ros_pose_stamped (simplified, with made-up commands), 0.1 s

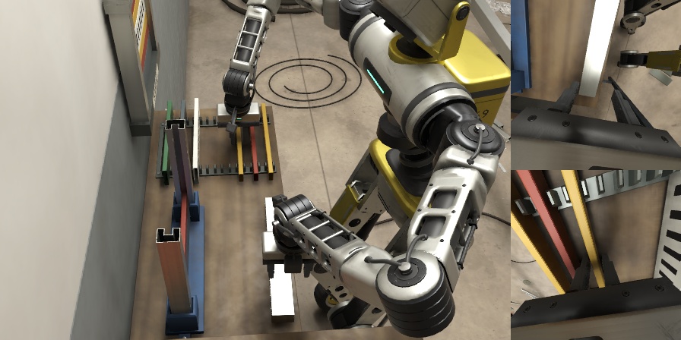R 302 -346 766, -2 -9 -100, 98 -20 0, 23. L 321 161 857, -3 -12 -99, -97 23 0, 61. Base. Camera 548 744 1790, -18 -67 -72, -97 26 0
right_pose: {position: {x: 0.3018, y: -0.3459, z: 0.7664}, orientation: {x: 0.774, y: 0.631, z: -0.035, w: 0.027}}
right_gripper: {position: 0.0227}
left_pose: {position: {x: 0.3206, y: 0.1612, z: 0.8568}, orientation: {x: 0.618, y: -0.784, z: 0.038, w: 0.047}}
left_gripper: {position: 0.0609}
base: {forward: 0.0000, left: 0.0000, turn_left: 0.000}

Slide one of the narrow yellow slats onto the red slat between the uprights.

right_pose: {position: {x: 0.3016, y: -0.3471, z: 0.7605}, orientation: {x: 0.775, y: 0.631, z: -0.035, w: 0.028}}
left_pose: {position: {x: 0.3205, y: 0.1613, z: 0.8566}, orientation: {x: 0.618, y: -0.784, z: 0.038, w: 0.047}}
